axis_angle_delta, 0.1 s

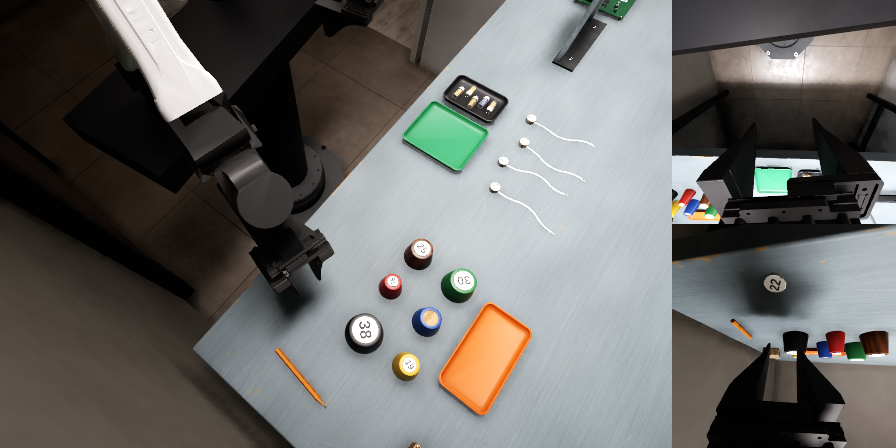R 475 -461 61, 67 -27 -69, 38 93 1, 36. L 265 -10 107, 3 -2 -100, 2 100 -2, 75. Camera 605 -557 611, -23 33 -92, 86 52 -3

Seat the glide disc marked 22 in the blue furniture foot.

right position: -3.0 0.5 -1.3; rotation: 0.17 0.89 -0.42 1.2; gripper: 3.6
left position: 0.0 0.0 0.0
